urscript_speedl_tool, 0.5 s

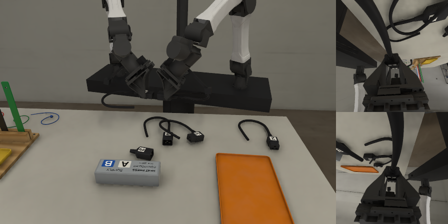R -92 420 883, 64 75 -20, 28 1 96, 32. L -1 416 863, -63 75 17, -26 0 -97, 34. Camera 539, 0 49 87, 100 1 0

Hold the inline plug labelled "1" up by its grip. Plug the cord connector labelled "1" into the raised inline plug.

speedl(in_tool([-0.009, 0.000, 0.001, -0.01, -0.03, -0.01]), a=5) # right
rq_move(180) # right
speedl(in_tool([-0.007, 0.006, 0.004, 0.00, -0.03, 0.02]), a=5) # left
rq_move(173) # left
